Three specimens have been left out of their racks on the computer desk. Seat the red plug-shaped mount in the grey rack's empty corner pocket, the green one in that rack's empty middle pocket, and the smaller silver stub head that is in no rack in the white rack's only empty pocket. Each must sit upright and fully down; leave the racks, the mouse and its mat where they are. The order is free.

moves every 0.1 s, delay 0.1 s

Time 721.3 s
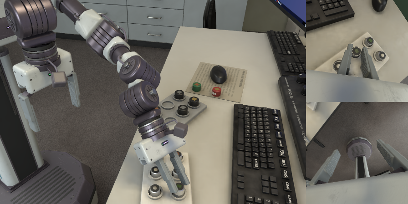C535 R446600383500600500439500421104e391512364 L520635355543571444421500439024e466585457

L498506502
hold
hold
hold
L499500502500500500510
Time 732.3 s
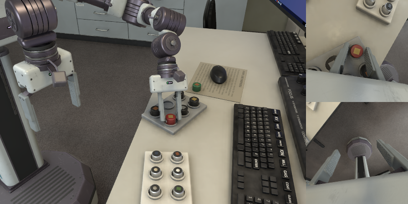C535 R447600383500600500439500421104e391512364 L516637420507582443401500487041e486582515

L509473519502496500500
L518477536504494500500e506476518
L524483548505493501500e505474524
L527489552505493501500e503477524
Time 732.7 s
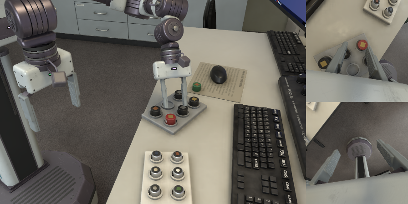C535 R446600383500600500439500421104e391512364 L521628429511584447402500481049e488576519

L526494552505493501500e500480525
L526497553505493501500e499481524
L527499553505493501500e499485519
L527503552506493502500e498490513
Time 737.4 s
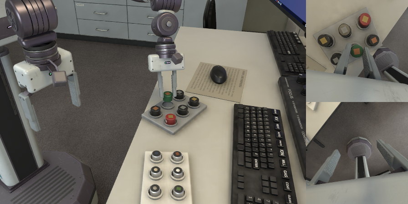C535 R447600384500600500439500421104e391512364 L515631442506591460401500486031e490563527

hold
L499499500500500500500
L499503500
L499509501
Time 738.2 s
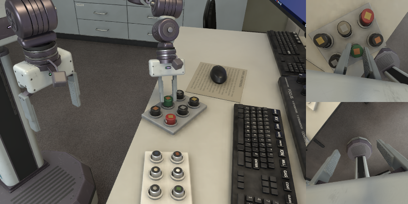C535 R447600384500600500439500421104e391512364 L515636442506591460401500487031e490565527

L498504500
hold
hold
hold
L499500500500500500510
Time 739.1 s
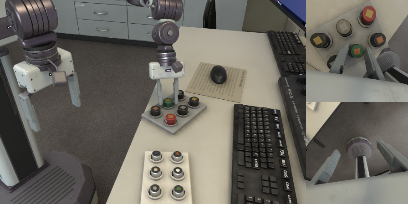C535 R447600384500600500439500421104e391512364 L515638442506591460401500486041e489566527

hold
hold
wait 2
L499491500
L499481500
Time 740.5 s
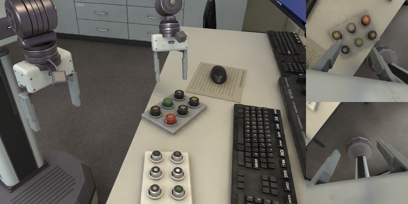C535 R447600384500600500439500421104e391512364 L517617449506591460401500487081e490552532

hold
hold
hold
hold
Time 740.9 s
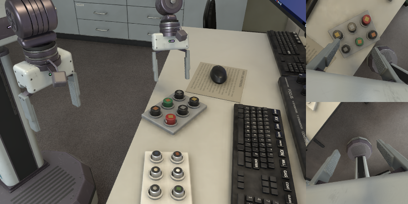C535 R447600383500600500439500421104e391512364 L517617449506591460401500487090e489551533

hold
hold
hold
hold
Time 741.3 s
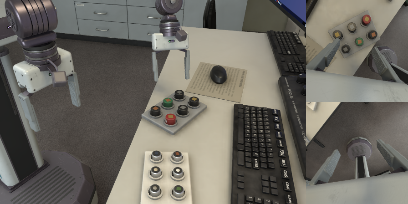C535 R447600384500600500439500421104e391512364 L517617449506591460401500487090e489551533

done
